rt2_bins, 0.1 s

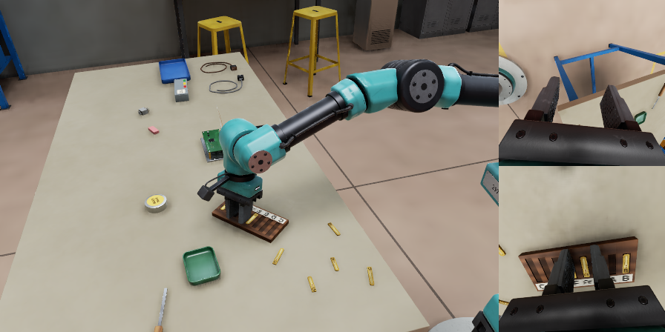R 850 -34 36, 9 14 -99, 81 -59 -1, 26. L 518 428 154, 32 14 -94, 95 -11 30, 59. Camera 806 685 668, 1 -82 -57, -100 2 -5

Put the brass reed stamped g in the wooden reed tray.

0 128 128 131 128 128 128 185 128 128 128 128 128 128 94
